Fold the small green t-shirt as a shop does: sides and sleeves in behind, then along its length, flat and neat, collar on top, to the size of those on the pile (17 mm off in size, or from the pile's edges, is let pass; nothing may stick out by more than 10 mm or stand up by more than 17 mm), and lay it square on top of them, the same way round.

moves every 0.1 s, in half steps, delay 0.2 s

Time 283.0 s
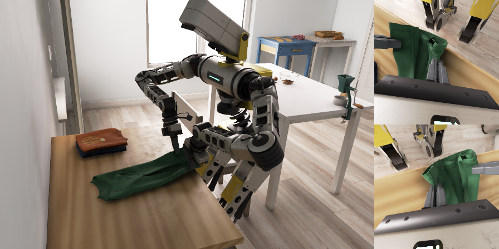C524 R495669552524590463533457416004e453613639 L510669525482590540554543428004e565606447

hold
hold
hold
hold
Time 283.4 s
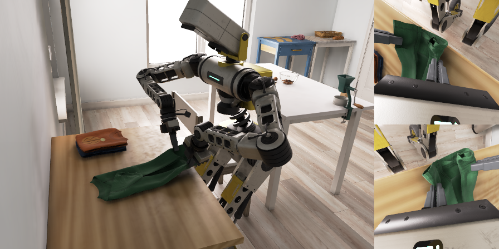C524 R495667552525588460529454416004e453612640 L510667524480588543556546431004e566605447

R500498500 L500498500502498501500
R495490497498508495500 L495490497505492498500
R488482496498514487500 L489482494509486496500
R485478494499516486500 L489478492512484495500
R484476491498518487500 L489478492514482494500
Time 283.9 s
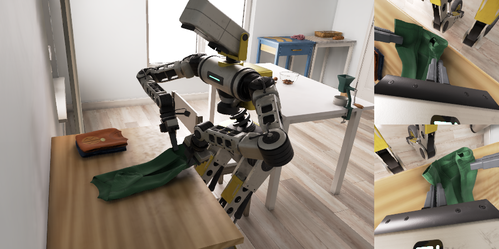C524 R494665552527587458522452415004e453611642 L508665524479587545560548436004e568604447

R484478491499520486500 L487478491514480494500
R484478491497520485500 L485476490513480493500
R482476491497520485500 L485476490513482493500
R482476491497520485500 L483476489514480494500
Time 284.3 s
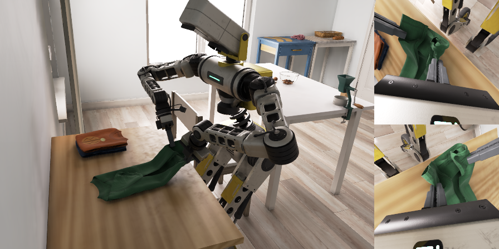C524 R490660550530583453504449414004e454609645 L506660522476583550571550450004e571602446

R481478490497520485500 L483478489514480494500
R481478490500520484500 L482478488514480494500
R480478487498520483500e499488506 L480478487515478492500
R480478487498522483500 L480478487515478492500
